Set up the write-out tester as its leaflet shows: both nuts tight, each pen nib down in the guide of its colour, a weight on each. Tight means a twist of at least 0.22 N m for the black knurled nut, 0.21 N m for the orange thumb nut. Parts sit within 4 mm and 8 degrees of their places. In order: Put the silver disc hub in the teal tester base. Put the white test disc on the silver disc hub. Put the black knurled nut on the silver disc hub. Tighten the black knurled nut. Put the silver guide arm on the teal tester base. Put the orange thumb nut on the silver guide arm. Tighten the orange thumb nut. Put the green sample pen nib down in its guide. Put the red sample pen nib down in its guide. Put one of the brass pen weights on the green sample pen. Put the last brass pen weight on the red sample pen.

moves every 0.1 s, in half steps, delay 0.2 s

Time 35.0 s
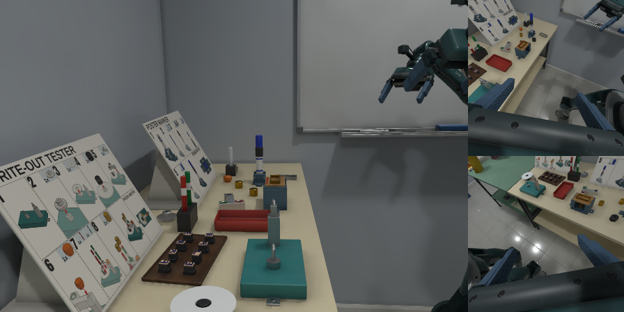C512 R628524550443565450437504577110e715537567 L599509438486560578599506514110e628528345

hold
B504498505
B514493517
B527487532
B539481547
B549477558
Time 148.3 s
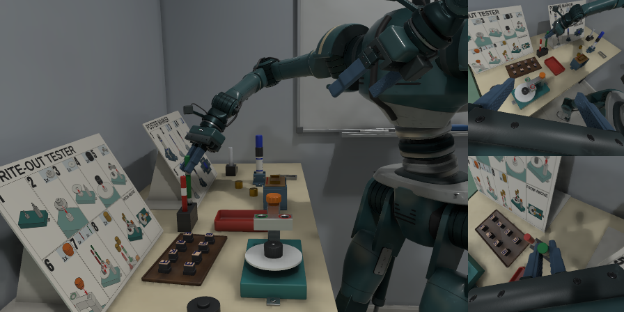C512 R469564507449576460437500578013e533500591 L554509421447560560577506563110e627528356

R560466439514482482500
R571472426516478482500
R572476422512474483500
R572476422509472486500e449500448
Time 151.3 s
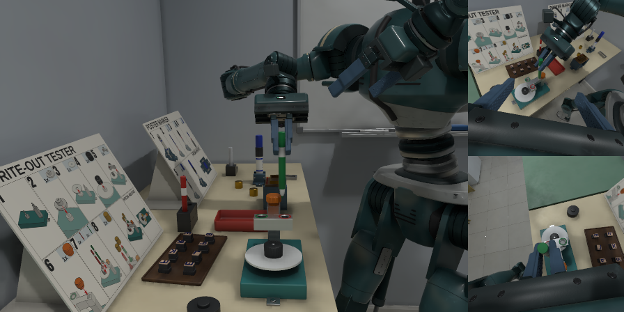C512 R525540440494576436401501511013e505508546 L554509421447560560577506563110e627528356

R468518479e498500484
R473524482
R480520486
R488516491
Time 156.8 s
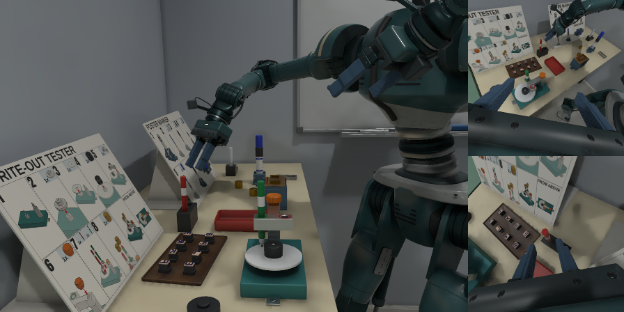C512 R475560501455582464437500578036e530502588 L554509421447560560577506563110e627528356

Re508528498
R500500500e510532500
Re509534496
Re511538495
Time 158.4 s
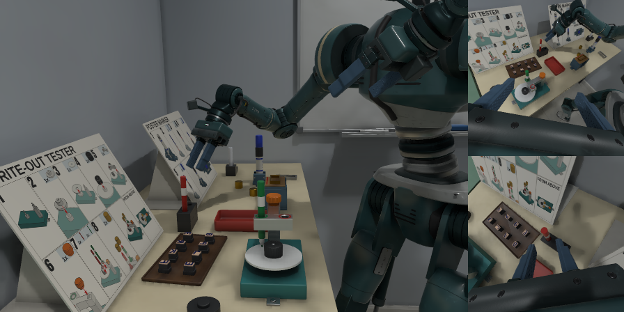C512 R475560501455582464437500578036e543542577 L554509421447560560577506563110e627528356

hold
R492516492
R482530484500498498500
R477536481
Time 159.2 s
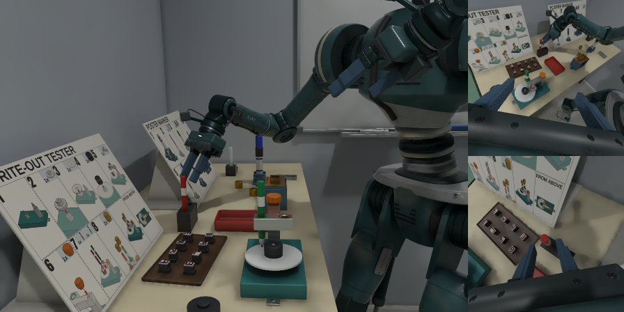C512 R471568497456582464437500578036e542544572 L554509421447560560577506563110e627527356

R485528487
R490516492
R495506497
hold
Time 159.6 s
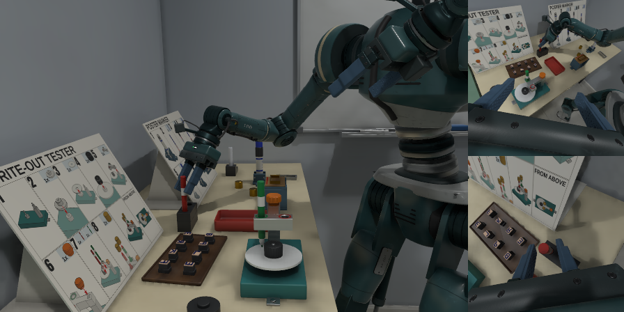C512 R467575494456582464437500578036e541547568 L554509421447560560577506563110e627527356

hold
R500500500500500500464
hold
hold
hold
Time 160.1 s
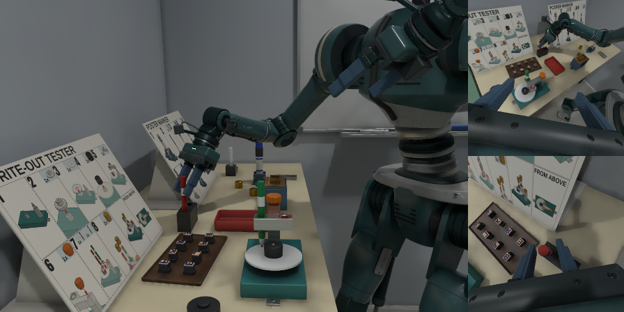C512 R467575494456582464437500578036e541547568 L554509421447560560577506563110e627527356

hold
hold
R500494500
R500474500
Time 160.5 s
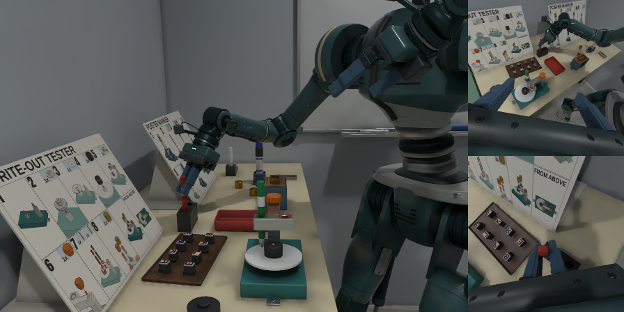C512 R467575494456582464437500578013e541547568 L554509421447560560577506563110e627527356

R500450500
R502434501
R505430497
R519436485498494499500
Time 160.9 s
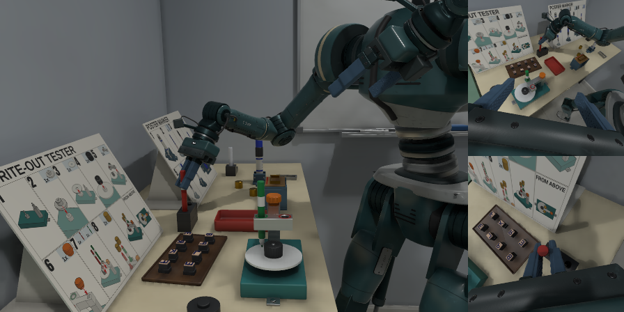C512 R467569494456582464437500578013e539546568 L554509421447560560577506563110e627527356

R538444469493488496500e488498491
R561454453490480492500e490504484
R579462441491476488500
R586466439494474483500
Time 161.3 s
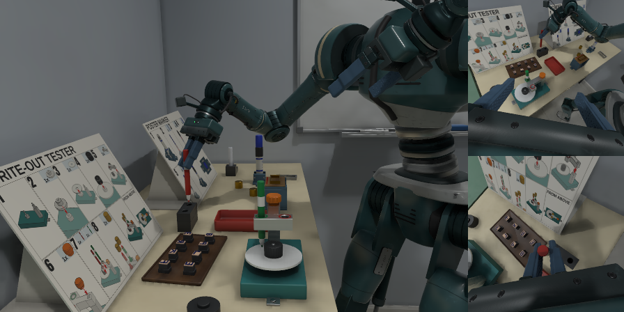C512 R471556491458582460434503575013e535543567 L554509421447560560577506563110e627528356

R591466440495472479500
R591466442499474478500
R591466440503474479500e460488450
R588466438509474484500e445466457
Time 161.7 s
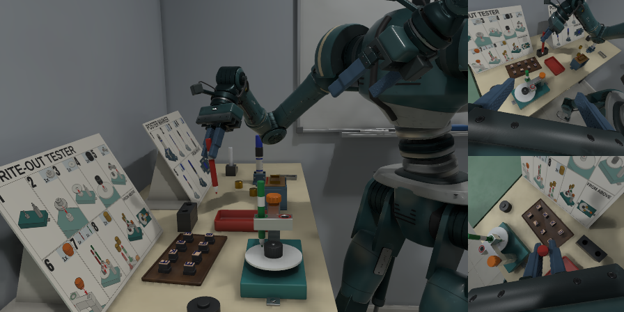C512 R489548479476583450422514561013e531544562 L554509421447560560577506563110e627528356

R584466439509476488500e438448461
R581468440509480496500e437440457
R580472436509482504500e440436446
R577480435507484513500e453450431
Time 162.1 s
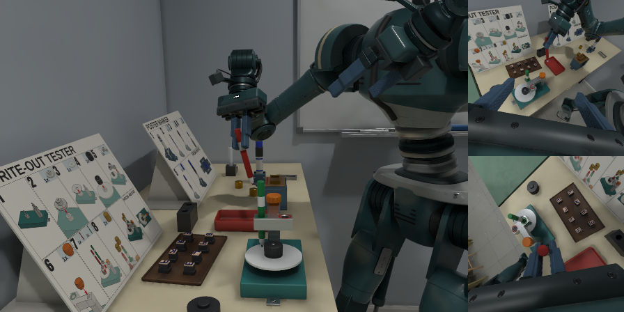C512 R508541466495588452415521547013e520537552 L554509421447560560577506563110e627528356

R577488435503488520500e464460424
R578500437495492524500e475476430
R573510444487496524500
R562516459484498520500
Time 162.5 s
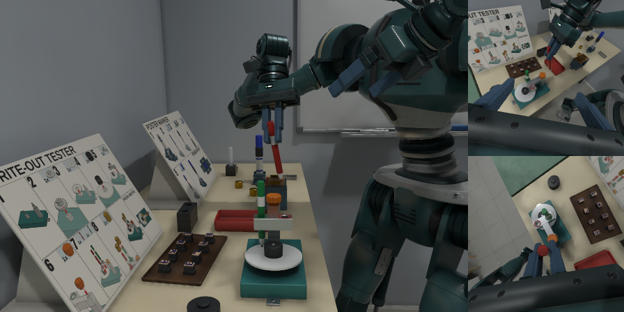C512 R525536453493590456408511538013e510526538 L554509421447560560577506563110e627528356

R547516473487500513500
R527510485491500506500
R509502494497500503500
hold
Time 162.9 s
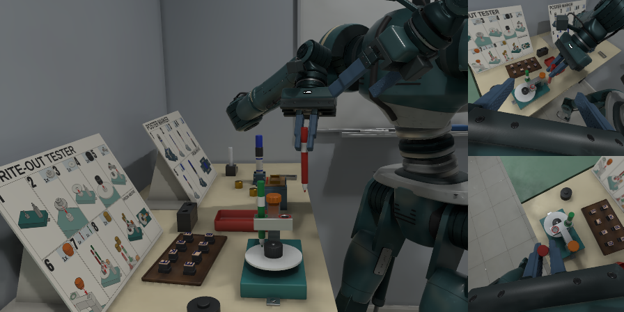C512 R539539444481583448407501536013e510528527 L554509421447560560577506563110e627528356

R498500500
hold
hold
R488500491
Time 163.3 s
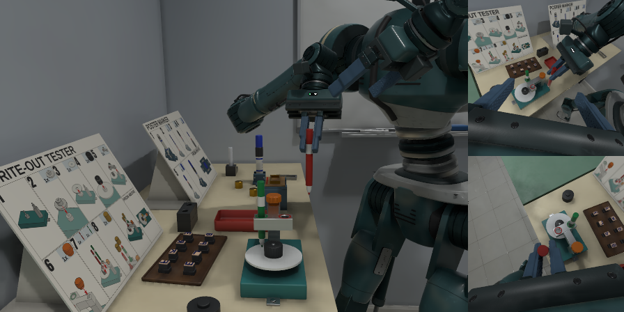C512 R540539443480582447407501536013e510529526 L554509421447560560577506563110e627528356

R477500481
R469500474
R467500473
R465502473
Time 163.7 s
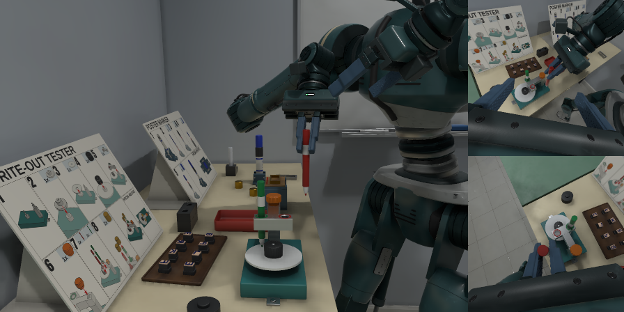C512 R537539441480582447407501536013e510528526 L554509421447560560577506563110e627528356

R465506473
R467516475
R472524478
R480524484
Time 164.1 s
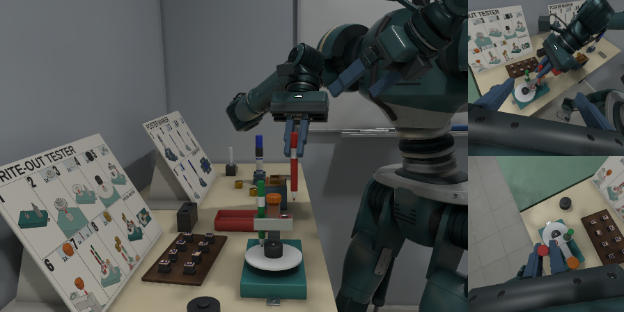C512 R530540435480582447407501536013e510527525 L554509421447560560577506563110e627528356

R488518491
R495518495
R498522499
R500526500
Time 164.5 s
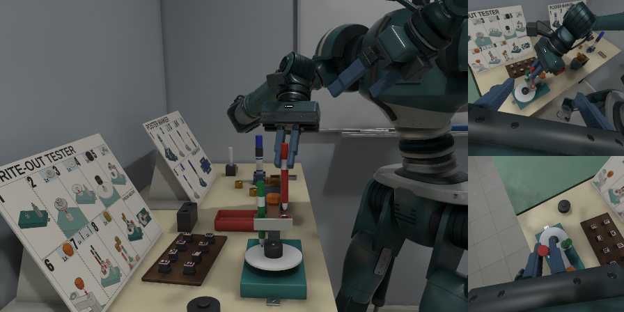C512 R526545431480582447407501536013e511529525 L554509421447560560577506563110e627528356

R500528502
R500524500
R500518500
R500510500
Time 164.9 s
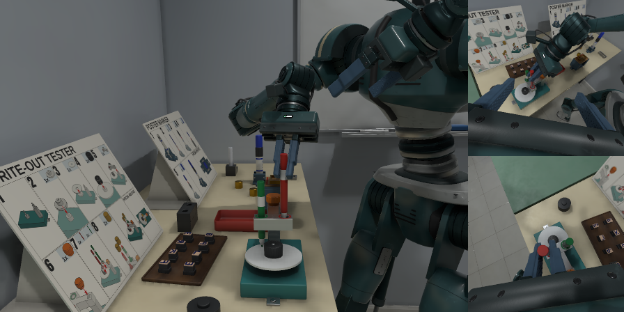C512 R525549431480582447407500536013e512531527 L554509421447560560577506563110e627528356

hold
hold
hold
R498516500
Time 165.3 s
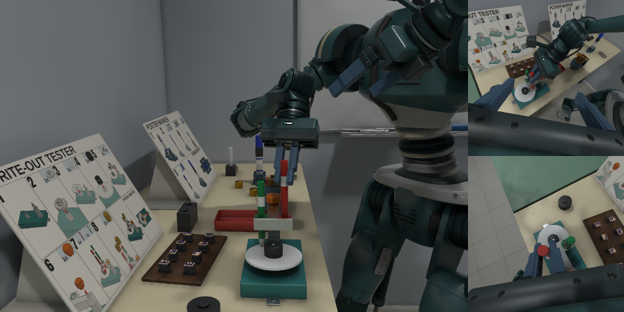C512 R526552431480582446407501536013e512532528 L554509421447560560577506563110e627528356

R498534500
R498542500500500500500
R498540500
R498530500
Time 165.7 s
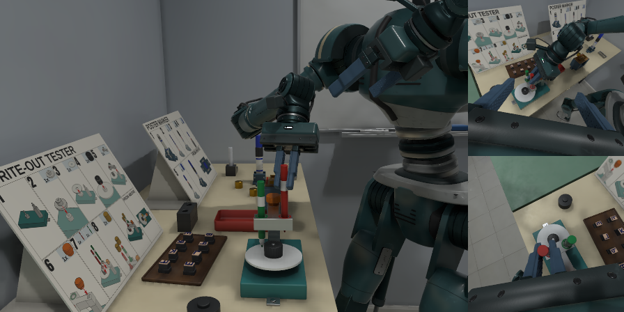C512 R526556431480582446407501536013e513534529 L554509421447560560577506563110e627528356

R498518500
R498508500
hold
hold
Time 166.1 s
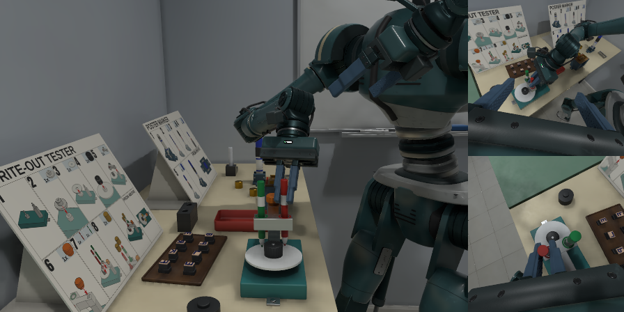C512 R526562431481582446407501536013e515536530 L554509421447560560577506563110e627528356

R498500500500500500515
hold
hold
hold
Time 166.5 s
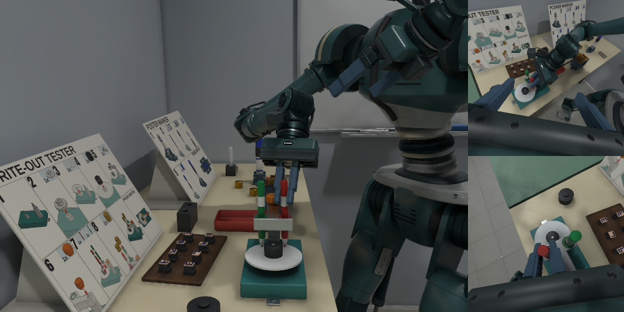C512 R525563431480582446407501536017e515536531 L554509421447560560577506563110e627528356

R502496501
R508476515
R509454531500502500522
R497444542500506500500
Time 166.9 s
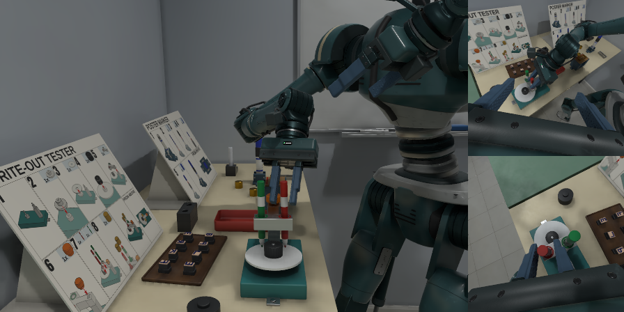C512 R525562431481582446407501536028e515536531 L554509421447560560577506563110e627528356

R478444546500514500500
R450450551502526500500
R426456554502534500500
R413458559500538500500
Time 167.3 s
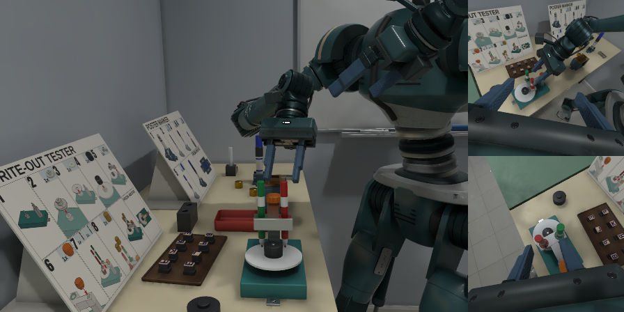C512 R524551439478582447409501541050e513532535 L554509421447560560577506563110e627528356

R411458560500540500500
R416460563500540500500
R420464564500538502500
R424466571502538501500
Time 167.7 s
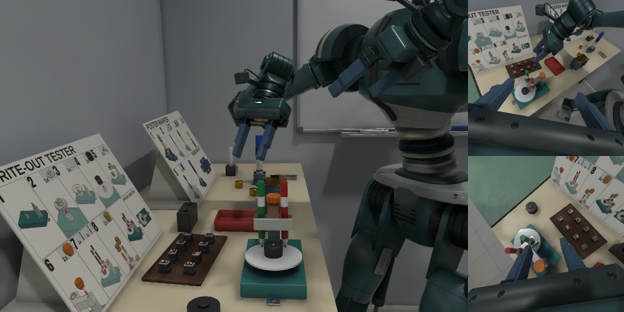C512 R507542452465582455423501564050e511526544 L554509421447560560577506563110e627528356

R431468575502540500500
R437472582500540500500
R442474587500540500500
R446478595500540500500
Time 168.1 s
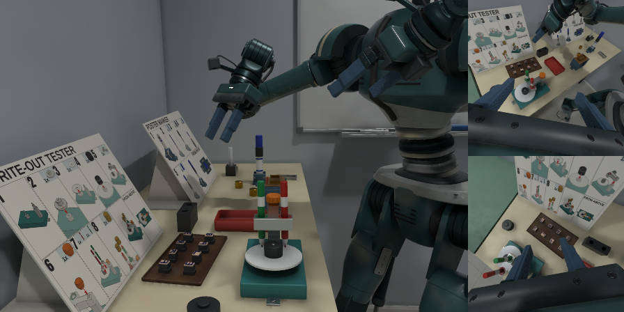C512 R491535466453582468444501583050e511521552 L554509421447560560577506563110e627528356

R451482598500540500500
R458486602502538500500
R462488603502538501500
R467490606500540502500
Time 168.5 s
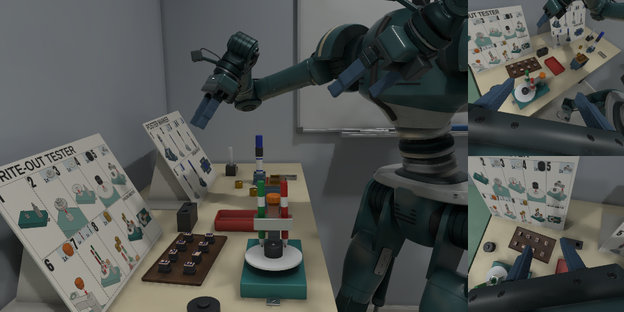C512 R479530486446582482471501596050e514516564 L554509421447560560577506563110e627528356

R472492607500540500500
R478496608500538500500e538464557
R484500608502538500500
R490502609500540500500
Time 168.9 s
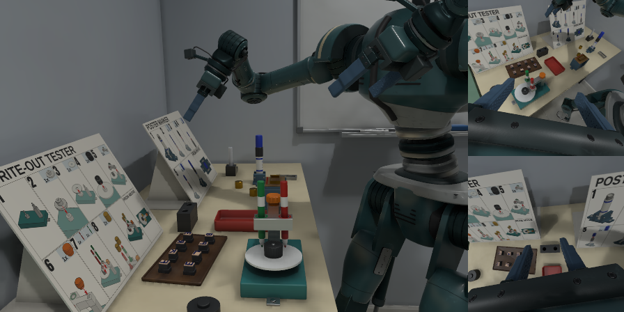C512 R471528508443582499499501600050e520511576 L554509421447560560577506563110e627528356

R495504610500540500500
R503510610502540500500
R508514607502538500500
R515524599500538500500
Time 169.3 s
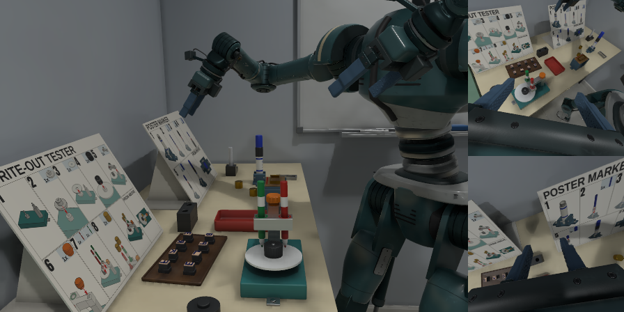C512 R469528529445582513525501597050e530503589 L554509421447560560577506563110e627528356

R521532592500538500500
R530542583500540500500
R533550572500540500500
R537558563500538500500
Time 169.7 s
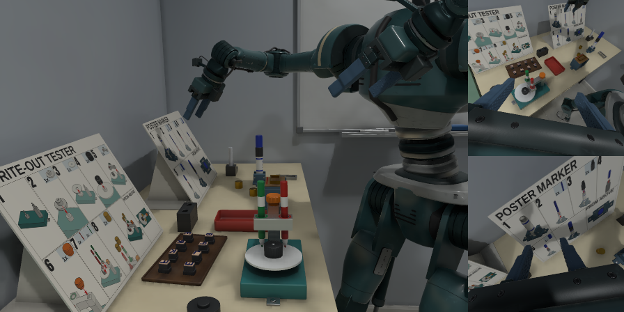C512 R471533554452582530554500584050e542491597 L554509421447560560577506563110e627528356

R540566556502538500500
R546572549502540500500
R549578544500540500500
R552584537500538500500
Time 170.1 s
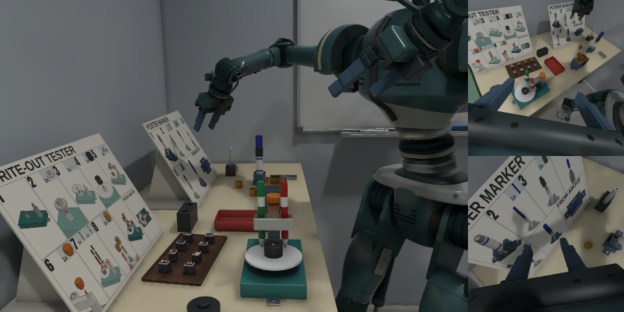C512 R479545568463582543576500565050e548484600 L554509421447560560577506563110e627528356

R555588532500538500500
R556590528500540500500
R556590528500540500500
R556590528500538500500
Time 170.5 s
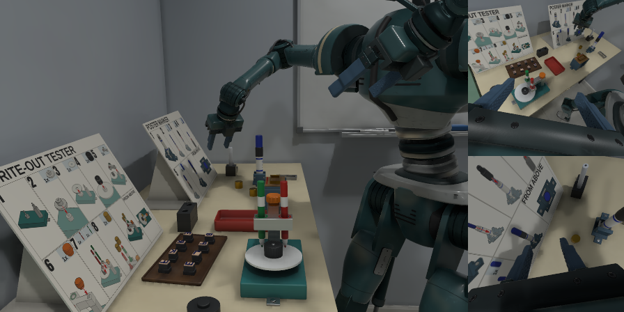C512 R490563576476582552591500541050e547485599 L554509421447560560577506563110e627528356

R553586527500536500500
R546572520500530500500
R534552515500524500500
R518528506
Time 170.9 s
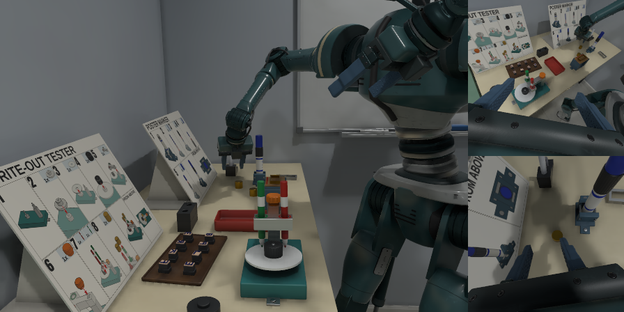C512 R501580582490582556599500517050e544492598 L554509421447560560577506563110e627528356

hold
hold
hold
hold
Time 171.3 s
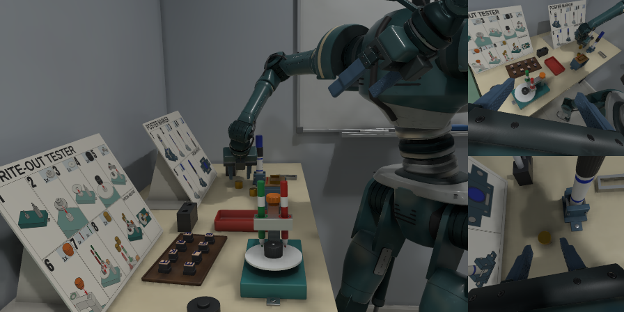C512 R507589585498582557600501503050e543495598 L554509421447560560577506563110e627528356

hold
R498498500
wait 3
R496512511500502498500
R495524524
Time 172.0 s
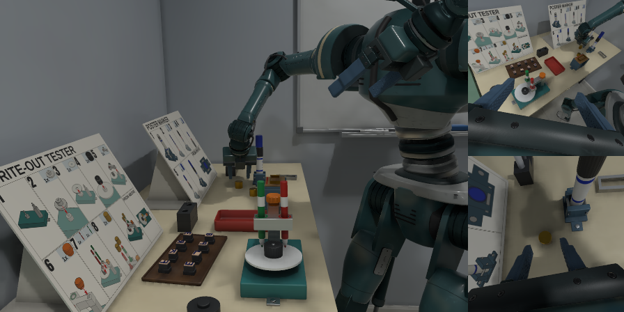C512 R506589585498582557600501503050e543495598 L554509421447560560577506563110e627528356

R498530527
R499530523
R501528520
R500526518
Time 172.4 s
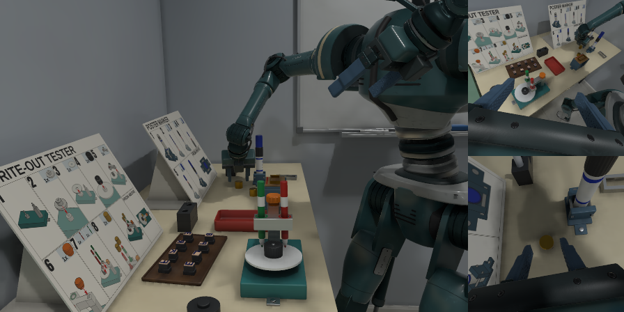C512 R506592588499582557600500502050e543496598 L554509421447560560577506563110e627528356

R498516511
hold
hold
hold
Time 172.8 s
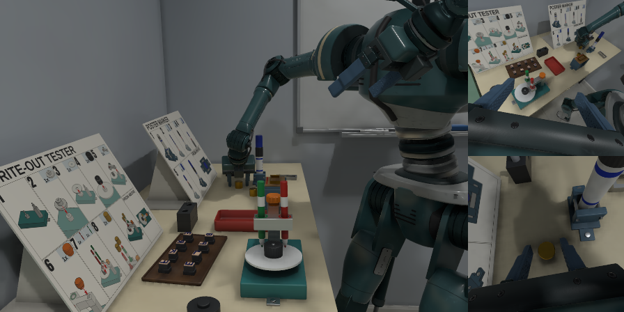C512 R506598592499582557600500502050e543499597 L554509421447560560577506563110e627528356

R500500500502500500460
R500500500502500500460
R500500500500500500460
R500498500500500500463
hold
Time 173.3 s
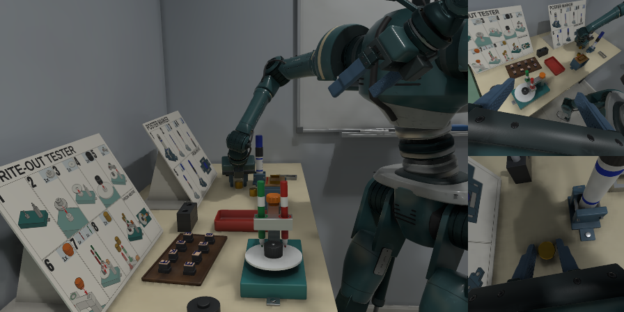C512 R506598592499582558600499502037e542499597 L554509421447560560577506563110e627528356

R500500500
R500486500
R500458500
R489442486500494500500
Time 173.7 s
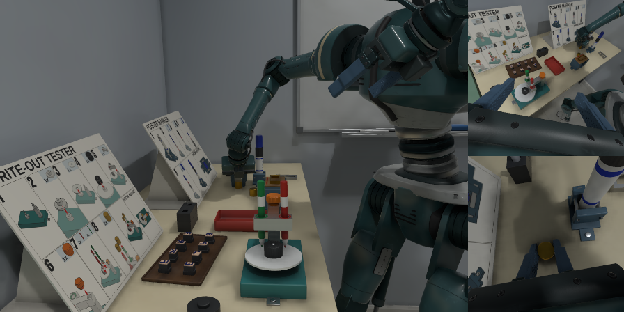C512 R506598592499582558600499502027e543499597 L554509421447560560577506563110e627528356

R471448464500482500500
R454462445500470500500
R443470433500464500500
R440474428500462500500
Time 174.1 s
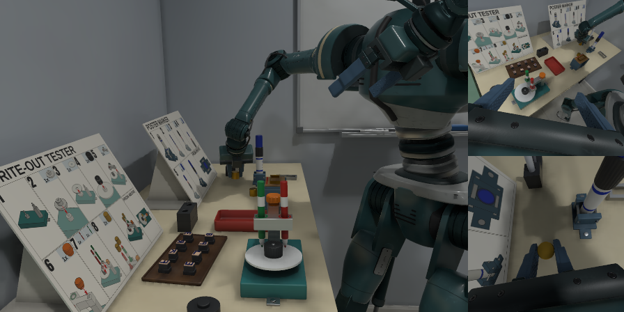C512 R503589589496582557600500508027e544494598 L554509421447560560577506563110e627528356

R442476425500462500500
R442474425500462500500
R442474425500462500500
R445474424500462500500e474530477
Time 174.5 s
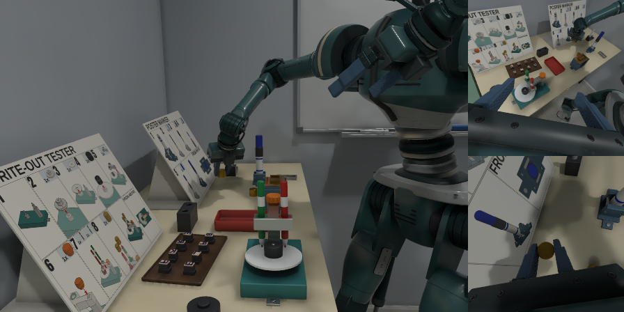C512 R489582571479582553592499538027e541500596 L554509421447560560577506563110e627528356

R449474422500462500500
R452474419500460502500
R456474418500460500500
R464472416500462500500
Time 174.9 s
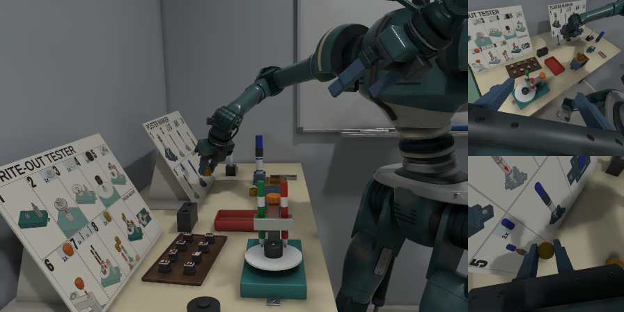C512 R478576554465582545578499563027e535507591 L554509421447560560577506563110e627527356

R471472412500462500500
R484474411500462500500
R494472411498462500500
R506474412498462500500
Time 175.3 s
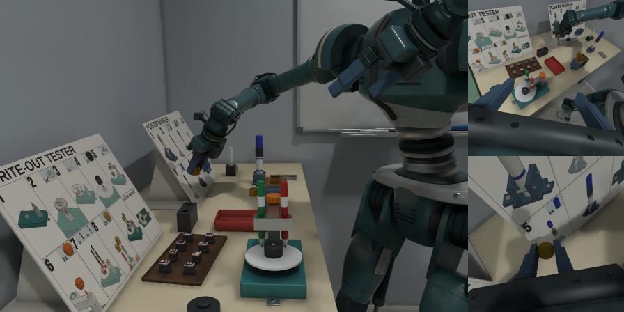C512 R471571538455582535560499580027e530513585 L554509421447560560577506563110e627528356

R517476414500462500500
R527476414500462500500
R536476416500462500500e480506476
R543478418500462500500
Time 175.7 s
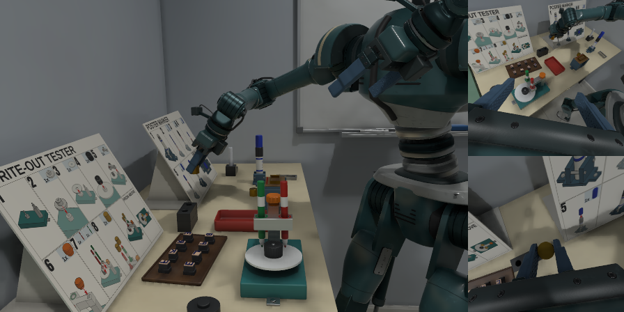C512 R472566519447582521535499594027e525517579 L554509421447560560577506563110e627527356

R548478417500460500500
R551478420500462500500
R556478421500462500500
R558480423500462500500
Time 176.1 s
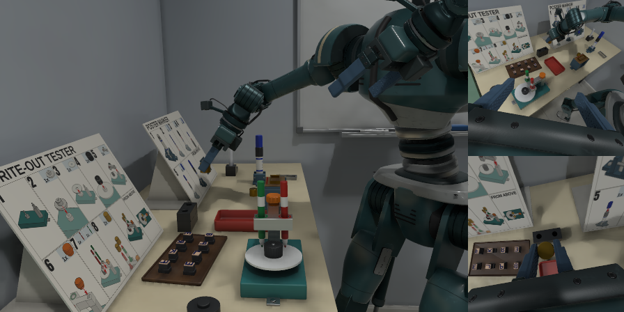C512 R481561502443582505506499600027e522519574 L554509421447560560577506563110e627528356

R559482425500460498500
R559482425500462498500
R562480424500462500500
R565480427500462500500e478506450
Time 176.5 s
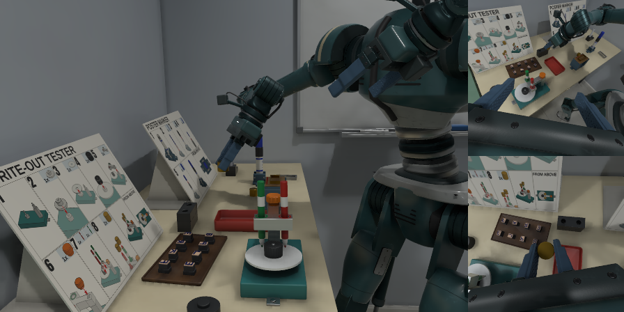C512 R495556483445582486474499597027e518523566 L554509421447560560577506563110e627528356

R565480427500460500500
R565482427500462498500
R565482427500462498500
R564480430500462500500
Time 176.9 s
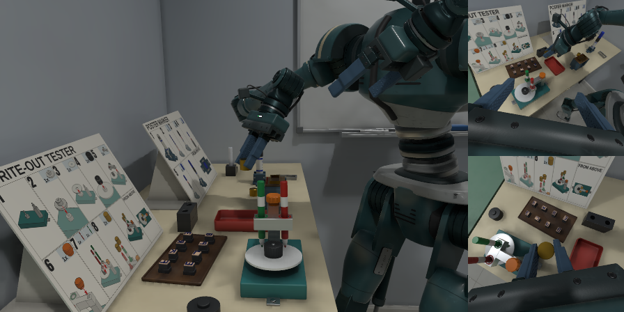C512 R509552468451582471448499585027e513525554 L554509421447560560577506563110e627527356

R566480429500462500500
R557484437498466499500
R546488450498472499500
R532492470500482500500
